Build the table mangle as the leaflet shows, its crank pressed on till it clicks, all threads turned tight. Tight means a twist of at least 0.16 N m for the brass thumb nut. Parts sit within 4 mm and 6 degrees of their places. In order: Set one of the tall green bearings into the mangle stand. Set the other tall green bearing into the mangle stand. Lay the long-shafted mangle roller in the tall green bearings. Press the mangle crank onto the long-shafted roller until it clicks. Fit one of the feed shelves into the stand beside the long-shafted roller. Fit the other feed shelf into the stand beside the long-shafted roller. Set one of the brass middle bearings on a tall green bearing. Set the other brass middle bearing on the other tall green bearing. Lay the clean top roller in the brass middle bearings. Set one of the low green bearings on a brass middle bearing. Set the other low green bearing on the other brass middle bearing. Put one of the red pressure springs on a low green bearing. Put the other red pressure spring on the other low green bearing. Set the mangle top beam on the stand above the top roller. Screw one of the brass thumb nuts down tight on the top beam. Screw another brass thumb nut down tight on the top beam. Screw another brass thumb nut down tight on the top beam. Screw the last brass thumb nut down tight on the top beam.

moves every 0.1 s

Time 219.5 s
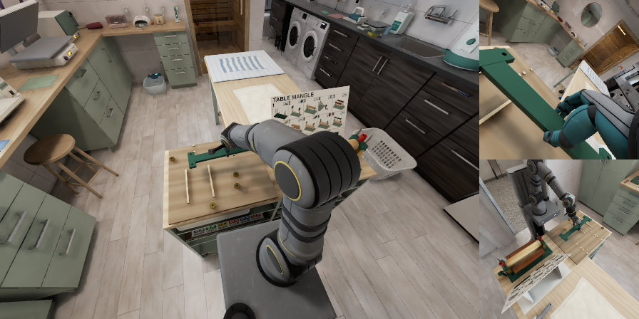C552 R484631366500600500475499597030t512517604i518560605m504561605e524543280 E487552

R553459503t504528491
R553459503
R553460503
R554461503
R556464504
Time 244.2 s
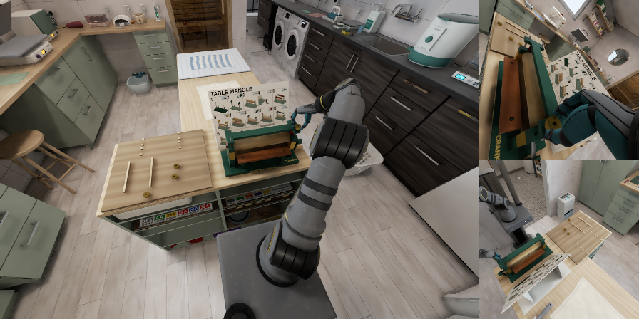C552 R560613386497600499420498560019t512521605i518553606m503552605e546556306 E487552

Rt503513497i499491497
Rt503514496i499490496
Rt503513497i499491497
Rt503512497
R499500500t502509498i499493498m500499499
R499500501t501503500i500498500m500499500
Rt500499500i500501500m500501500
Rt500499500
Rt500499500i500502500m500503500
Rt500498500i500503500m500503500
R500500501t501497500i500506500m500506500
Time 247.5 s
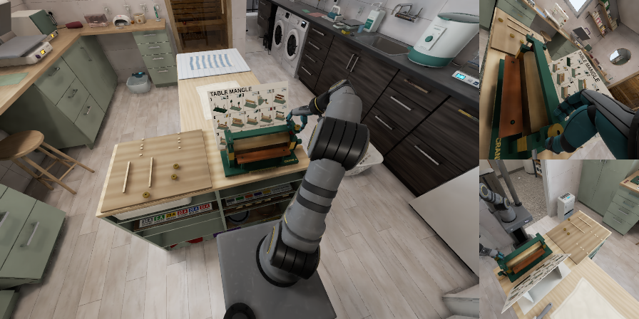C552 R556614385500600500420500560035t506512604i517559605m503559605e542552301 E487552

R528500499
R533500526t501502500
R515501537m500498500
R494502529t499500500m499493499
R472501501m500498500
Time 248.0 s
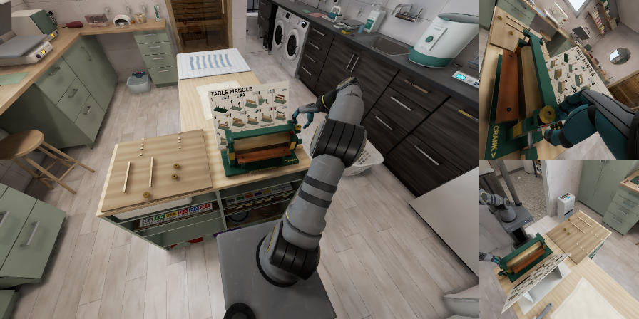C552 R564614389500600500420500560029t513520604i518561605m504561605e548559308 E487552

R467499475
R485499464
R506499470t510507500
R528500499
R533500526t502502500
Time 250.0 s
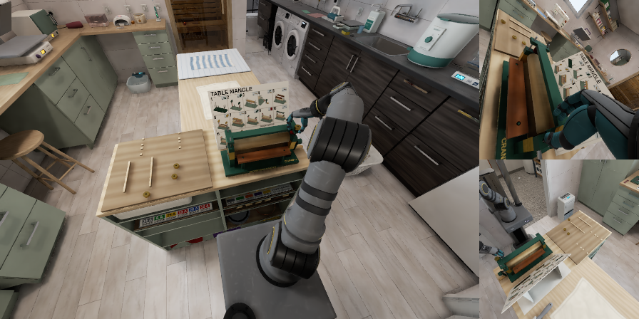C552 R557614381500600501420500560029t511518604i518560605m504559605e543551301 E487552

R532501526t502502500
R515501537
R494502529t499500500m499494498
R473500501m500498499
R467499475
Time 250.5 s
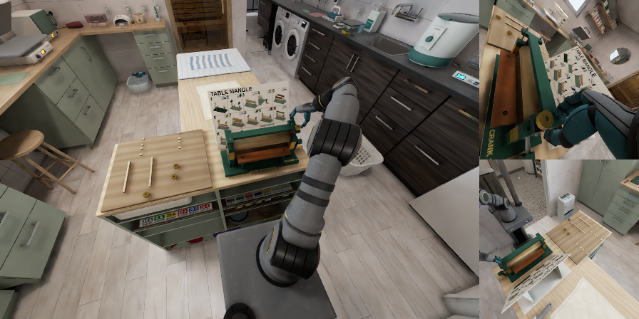C552 R561614390500600500420500560027t513520604i518560605m503559605e545558308 E487552

R486499464m500501500
R506499470t510507501
R527500499
R532500526t502502500
R515501537
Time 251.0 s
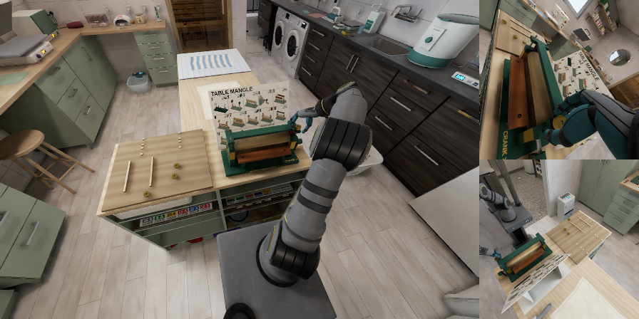C552 R562614384499600500420499560031t514520605i518562606m504565606e546555305 E487552

R494502529t499500500m499494500
R473500501t499499500m500498500
R467499475
R486499464
R506499470t509507500
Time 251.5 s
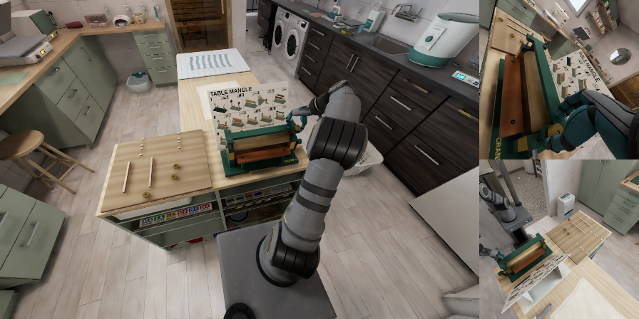C552 R556614385500600500420500561035t506512605i518560605m503559605e542552302 E487552

R527500499
R532500526
R515501537t500501500
R494502529m499494499
R473501501m500499500
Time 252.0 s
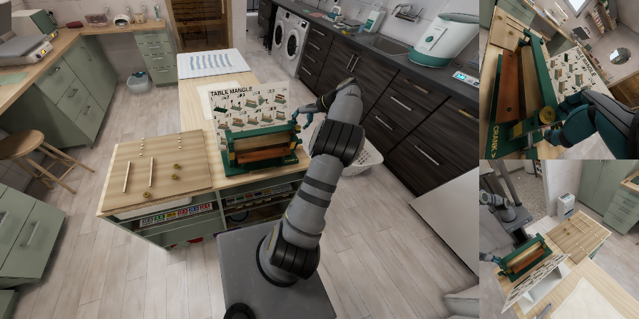C552 R562614390500600500420500560028t513519604i518560605m503560605e547559309 E487552

R467499475
R486499464
R506499470t510507500
R527500499
R532500526t501501500
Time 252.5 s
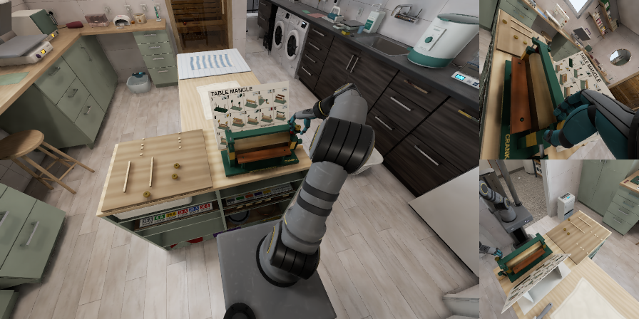C552 R559614380500600501420500560028t513519605i518560605m504560605e544552302 E487552

R515501537
R494502529m499494499
R473501501
R467499475m500499500e477474474
R486499464
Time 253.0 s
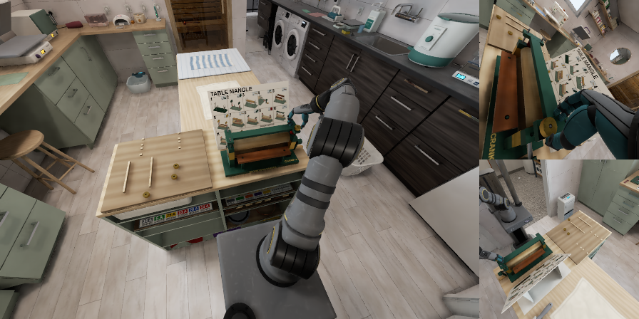C552 R559615388500600500420500561031t507515605i518560605m503559605e544555305 E487552

R506499470t509508500m500501500
R528500499
R532500524t501502500
R515500525
R496500510m499493499
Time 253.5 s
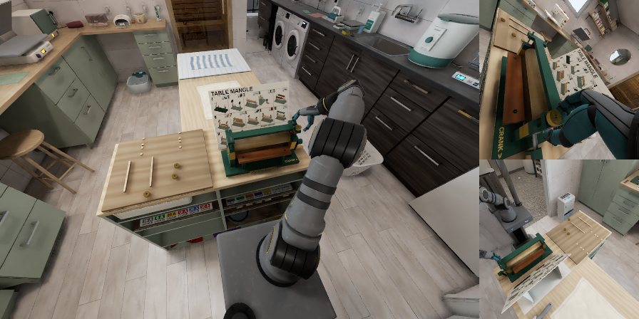C552 R564614386500600500420500560031t513519605i518564606m503562606e547557307 E487552

R486499498i499494499m500498499
hold
Ri500499500
hold
Ri500501500
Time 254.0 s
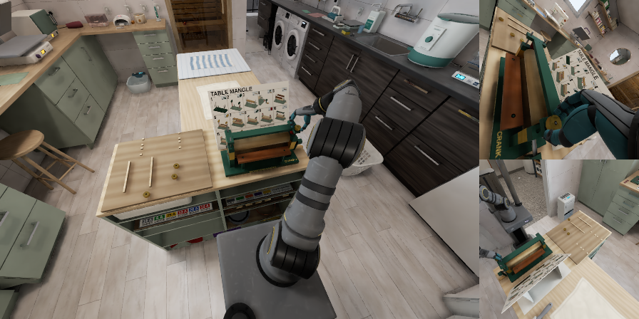C552 R560614386500600500420500560027t513519605i517559605m503559605e544555305 E487552

R500500502
R500500513
R498501520
R487501503
R477501479t499503499
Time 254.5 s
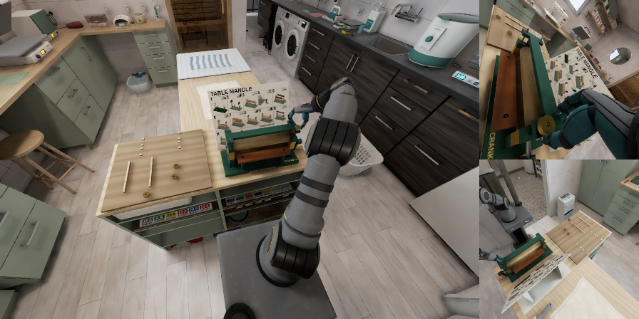C552 R559614389500600500420500561032t512515605i517560605m503559605e544557308 E487552

R487500465t501506499
R506500471t507510499
R528500499t503506499
R533500526t501501500
R515501537m500498500
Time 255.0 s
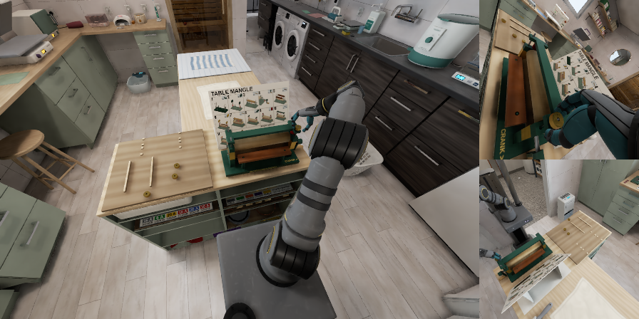C552 R564614386500600500420500560030t513520604i518564606m504562605e546555305 E487552

R493502529m499494499
R472501500500500500500i500496500m500498500
R467499474t500499500i500499500
R486499464m500501500
R506499470t510507500m500501500
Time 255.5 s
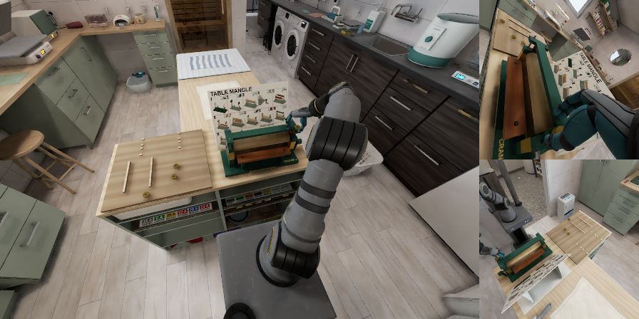C552 R556614382500600501420500560030t511516604i518560605m503559605e542553303 E487552

R527500499t505506500
R533501526t501502500
R515501537
R494502529m499494499
R472500501i499496500m500498500
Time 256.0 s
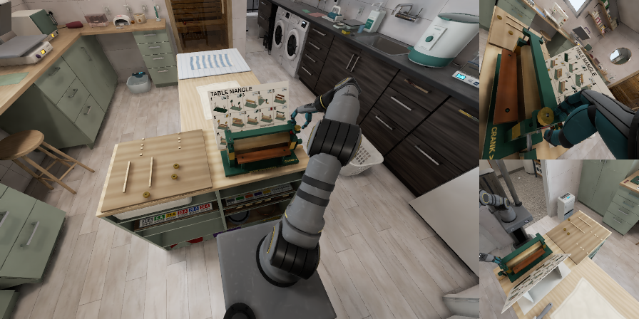C552 R561615390500600500420500560027t513519604i518560605m503559605e546559309 E487552

R467499477i500499500
R487498478m500501500
R507498492t511506501
R515499504t509509500
Rt505506499
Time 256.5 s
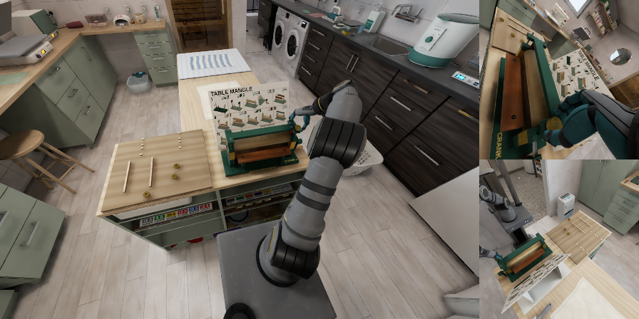C552 R560614386500600500420500560028t514519605i518559605m503560605e544555305 E487552

R503500501t500502500
Rt498500500
Rt497499500
R500500503
R500500513
R498500520
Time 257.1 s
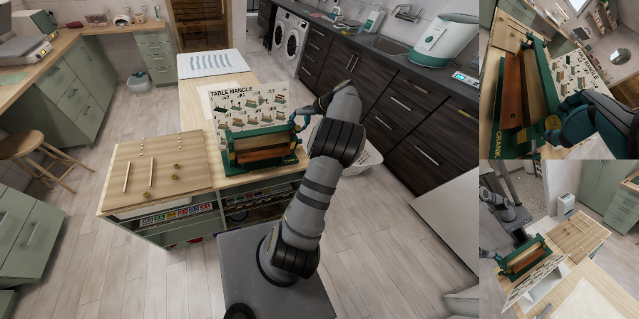C552 R560614387500600500420500560029t513518605i518559605m503560605e545556307 E487552

R487501503
R477501478
R487499465t501505500
R506499471t508509500
R527500499
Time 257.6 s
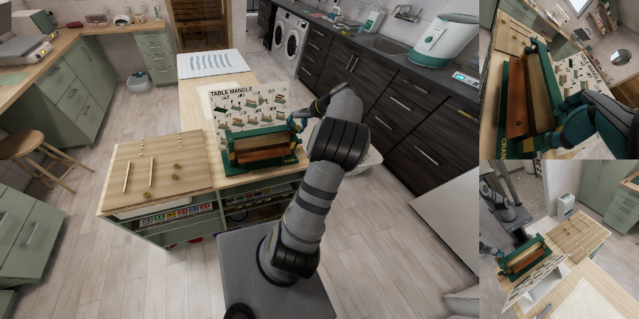C552 R556614382500600501420500560030t510517605i518559605m503560605e543552301 E487552

R533501526t502502500
R515501536t500499500e510527532
R494501529m499494499
R472500501m500498500
R467499474
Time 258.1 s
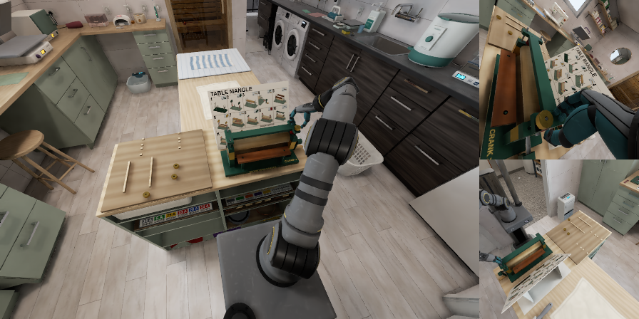C552 R560615390500600500420500560028t511518605i518560605m503558605e544558309 E487552

R486499463
R506500468t513505501m500501500
R526499499t509506500
R532500524t502502500
R515501525
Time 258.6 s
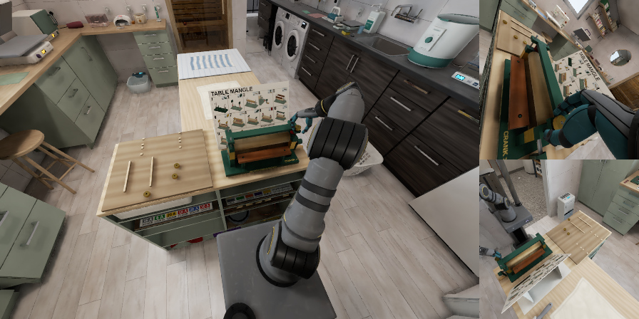C552 R561614382499600500420499560031t514519604i518560605m504565606e545555306 E487552

R496501509m499494499
R486499498i499494499
Rm500499500
hold
Ri500500501
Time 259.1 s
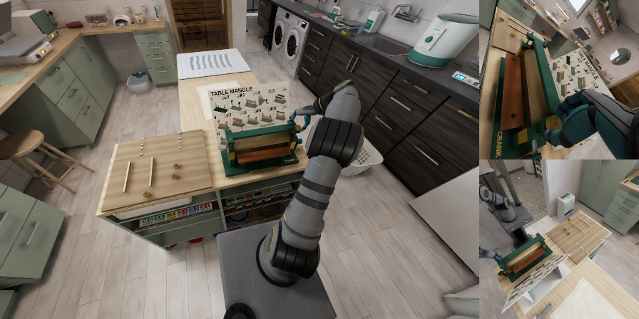C552 R560614386500600500420500560027t513519605i518559605m503559605e544555306 E487552

Ri500501500
R500500500t500503500i500498500m500497500
Rt500505500i500494500m500495500
Rt500505500i500495500m500495500
Rt499500500i500495500m500495500
Ri500499500m500495500
Rt500507498i500496499m500499499
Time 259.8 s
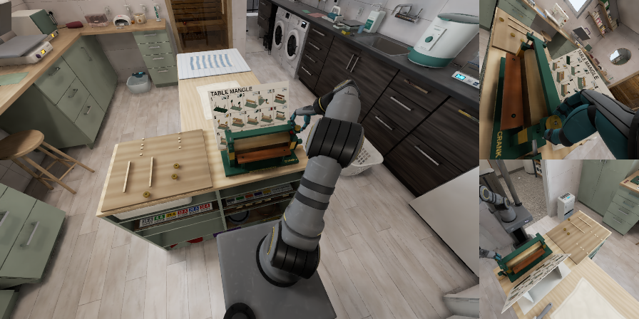C552 R560614386500600500420500560022t513519605i518555606m503553606e544555306 E487552

Rt501518495i499490497m500497498
Rt502523493i499487496m500495497
R500500501500501500500
R500499501500508500500i500487496m501494498
R500499501500516500500t502523492i500485494m501493497
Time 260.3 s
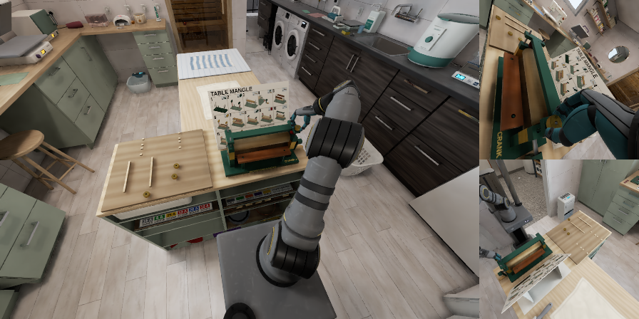C552 R560614386500600500424500565018t513523604i518554605m503554605e544555305 E487552

R500499501500521500500t502525491i499484494m501492497
R500500501500523500500t503527490i498484494
R500499501500523500500m500491496
R501499501500523500500t507527489
R502500501500523500500m500490496
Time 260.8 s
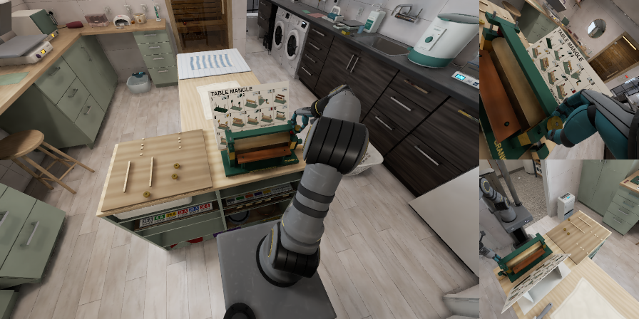C552 R560614386500600500450500587018t508523604i518552605m503555605e539550299 E487552

R502499501500524499500
R502499501500524499500t510527490
R502499501500523500500
R503499501500518500500t513527490
R503499501500513500500
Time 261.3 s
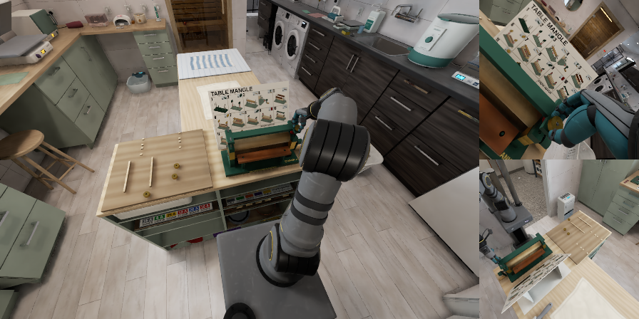C552 R560614386500600500480500598017t507523604i519552605m503555605e535547293 E487552

R503499501500510500500
R503499500500509500500t514527489m500489495
R503499500500509499500
R503499500500508499500t515527489i498485494
R503499500500506500500
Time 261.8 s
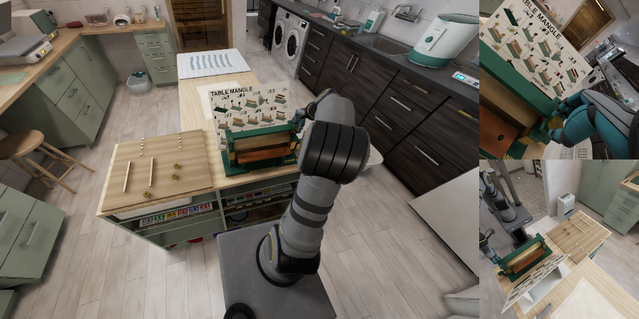C552 R560614385500600500491500600017t508524604i519552605m502555605e534546291 E487552

hold
R501500500500499500500t515527489
hold
hold
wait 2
Rt510518494i499490496m501493497
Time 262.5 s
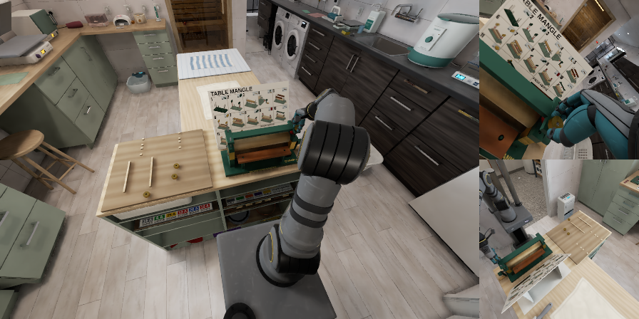C552 R560614385500600500491500600018t510523604i519552605m502555605e534546291 E487552

Rt503504499i500498499m500498499
Rt500499500i500501500m500501500
Rt500498500i499501500m500501500
Rt500498500i499502500m500502500
Rt501498500i499502500m500502500
Rt502494500i500508500m500507500
Rt502490500i499514500m501511500
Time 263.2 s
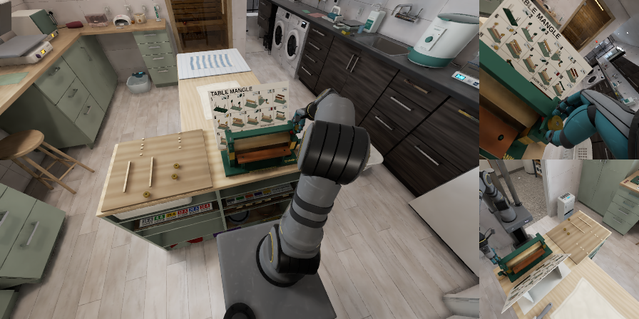C552 R560614385500600500492500600024t510520604i519556605m502558605e534546291 E487552

Rt502491500i499514500m501508500
Ri499507500
Rt501498500i500501500
hold
R498497500
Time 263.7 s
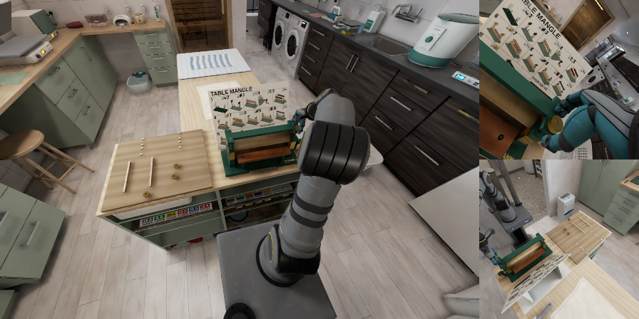C552 R560614385500600500492500600044t512511604i518568605m503567605e533546291 E487552

R492489499500498500500
R480482496500496500500
R459484491500491500500
R440489486500487500500
R428493483500484500500
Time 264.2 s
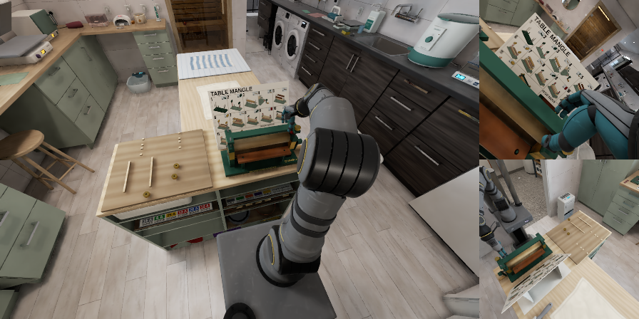C552 R543609382500600500480500598044t512511604i518568605m503567605e531543285 E487552

R425494482500483500500
R425495482499483500500
R425495482499483500500
R425496482499483501500
R425499483500483501500
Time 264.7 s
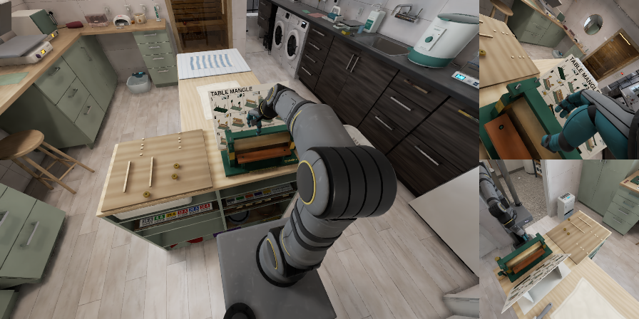C552 R509606373500600500455500589044t512511604i518568605m503567605e529542276 E487552

R426505483500483501500
R427513483500483500500
R430523484500482500500
R432531484500482500500
R435538485499483501500
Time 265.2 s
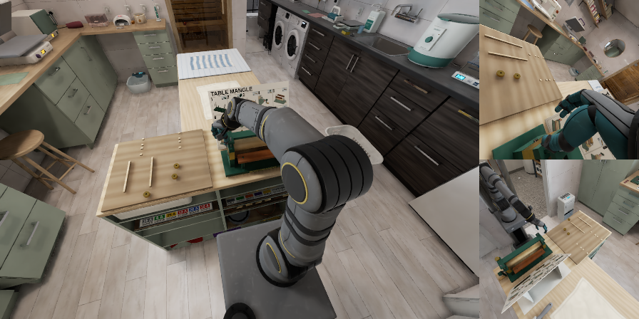C552 R479614366501600500434500575044t512511604i518568605m503567605e525542279 E487552

R437541485499483501500
R439543486500483501500
R439543486500483501500
R439544486500484501500
R439543486500484501500
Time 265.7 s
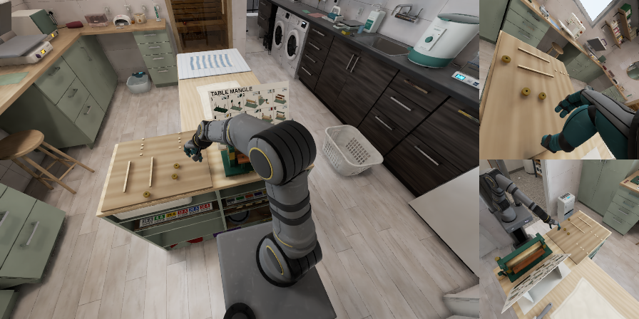C552 R447635359501600499415501553044t512511604i518568605m503567605e515548293 E487552

R439543486501483500500
R441542486501484500500
R447538488500486501500
R458530490500489501500
R474518495500493501500
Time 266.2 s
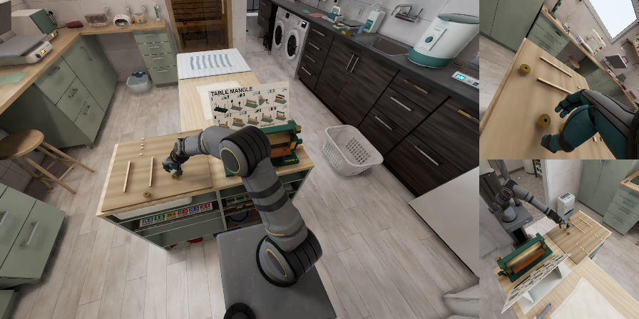C552 R423653352501600500405501532044t512511604i518568605m503567605e501561306 E487552

R488508498501496501500
hold
hold
hold
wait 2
R502499501
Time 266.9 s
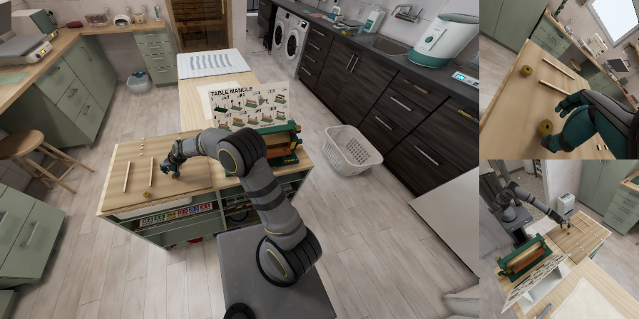C552 R421654352500600500405500530044t512511604i518568605m503567605e499564307 E487552

R503499501
hold
hold
hold
R500506501499499500500t500504500i500496500m500496500
R500513501t500505500i500495500m500495500
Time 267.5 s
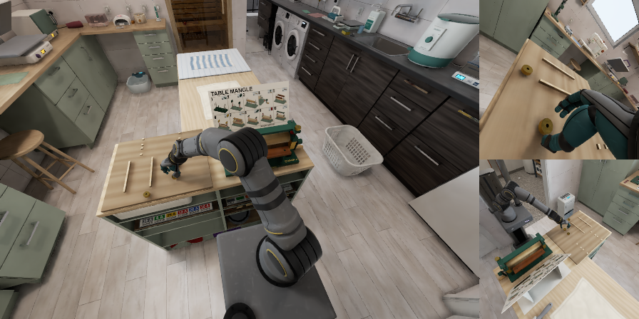C552 R422654353500600500405500530043t512512604i518567605m503567605e499564308 E487552

R500518500t500505500i500495500m500495500
R501516500t500505500i500495500m500495500
R501510499i500495500m500495500
Rt500504500i500495500m500495500
Rt500503500i500495500m500495500
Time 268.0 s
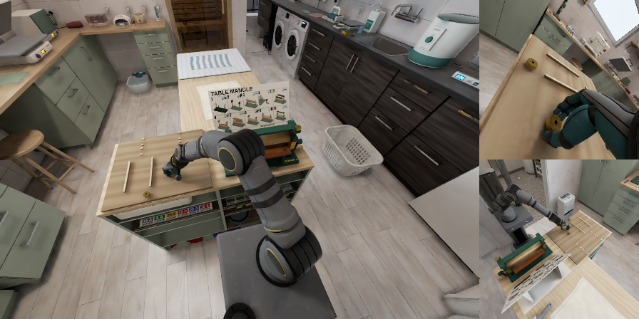C552 R422660352500600500404500529028t512518604i518559605m503559605e499567310 E487552

Rt500504500i500494500m500495500
Rt500504500i500494500m500495500
Rt500504500i500494500m500494500
Rt500499500i500499500m500497500
Rt501505499i499496499m500499499
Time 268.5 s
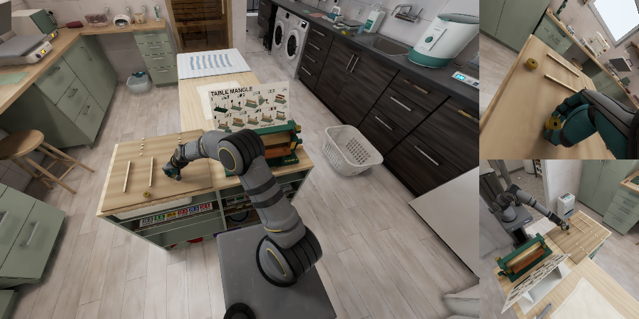C552 R422660352500600500404500529021t512520605i518554606m503553606e499567310 E487552

Rt501511497i499493497m501498498
Rt501516496i499491497m501497498
hold
R501497501i500491497m500496498
R503487501
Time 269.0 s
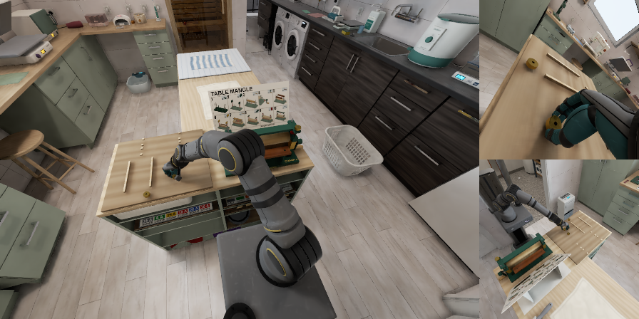C552 R422660352500600499404500529019t512521604i518553605m504553605e499567310 E487552

R506474502500499500500
R519464504500495500500
R532459508500490500500e527478494
R542458510500486500500
R545457511500485500500
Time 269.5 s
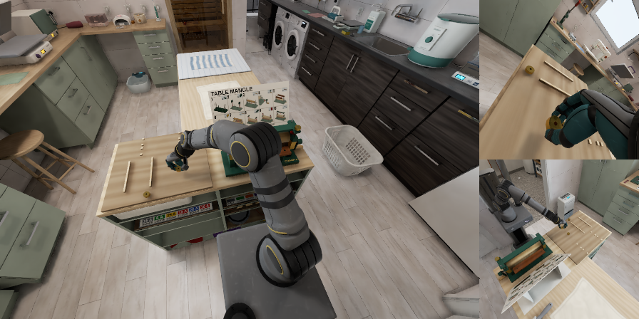C552 R429647354500600500402500522019t512521604i518553605m503553605e508559307 E487552

R546457511500485500500
R547457511500486500500
R547457511499486500500
R547457511499486500500
R547457512499485500500
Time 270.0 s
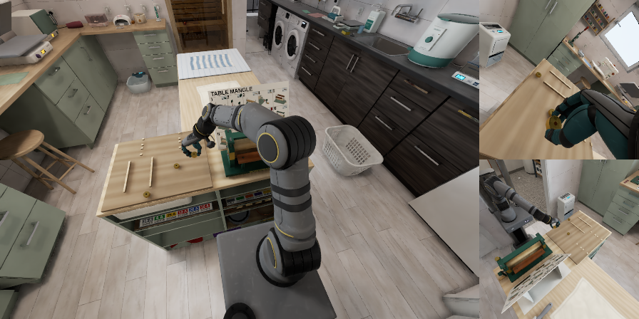C552 R452626360500600500400500497019t512521604i518553605m503553605e520552303 E487552

R547458512500485499500
R548459512500483499500
R549461512500482500500t503514496m500496499
R552467512499484500500
R554476513499487500500
